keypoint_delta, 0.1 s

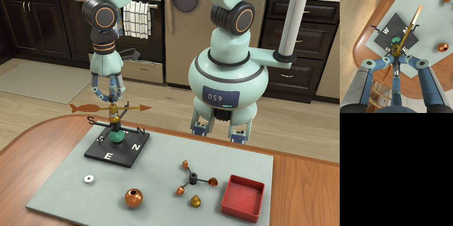R -184 496 775, 0 100 -1, -7 -1 -100, 14, tips 0 -15 146, 13 7 146, -14 8 146. Base. Camera 720, 0 59 81, 100 1 0

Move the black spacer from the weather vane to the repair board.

R500463499499499487501499515t500508496i489494494m510495495 B500500500
